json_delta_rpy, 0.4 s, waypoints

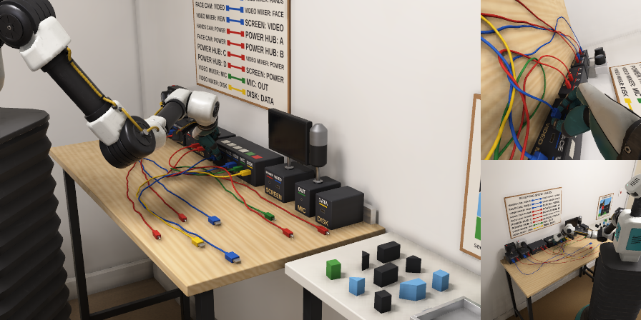R 532 -413 49, 37 -35 -86, 69 73 0, 6, tips 17 30 124, 16 59 126, 6 44 65, -10 42 58, -21 41 53. Base. Camera -1139 -951 600, 92 25 -31, 26 -97 -3

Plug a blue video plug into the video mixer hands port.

{"arm": {"position": {"x": 6.6, "y": -8.3, "z": -0.1}, "rotation": {"roll": -0.3, "pitch": -0.2, "yaw": 0.0}, "grip": 0.00, "thumb": {"thumb_x": 0.3, "thumb_y": 30.4, "thumb_z": -13.2}, "index": {"index_x": 5.7, "index_y": -30.0, "index_z": -15.0}, "middle": {"middle_x": 0.0, "middle_y": 0.5, "middle_z": -1.1}, "ring": {"ring_x": 0.0, "ring_y": 1.0, "ring_z": -1.9}, "little": {"little_x": 0.2, "little_y": 0.5, "little_z": -1.3}}, "base": {"forward": -0.1, "left": -0.1, "turn_left": 0.0}}
